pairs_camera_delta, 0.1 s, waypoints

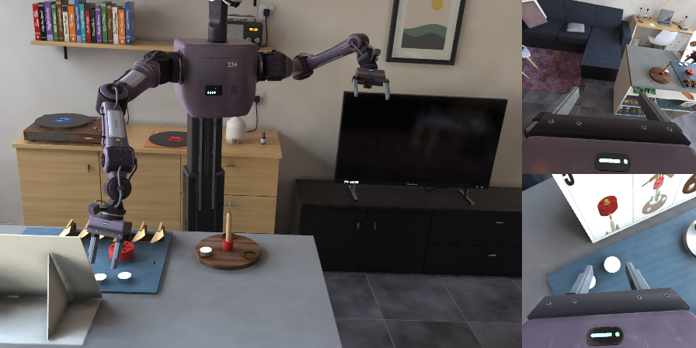R -436 242 1498, -18 98 -5, -95 -16 26, 60. L 422 -302 2061, -4 80 -60, -99 -9 -6, 110. Base. Camera 855, 5 -93 -36

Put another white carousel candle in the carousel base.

R: position x=-8 y=+3 z=-3 rotation rx=+0.0 ry=+1.4 rz=+0.6 | L: position x=+1 y=+0 z=+1 rotation rx=-0.1 ry=+0.0 rz=+0.0 | base forward=+0 left=+0 turn_left=+0.0
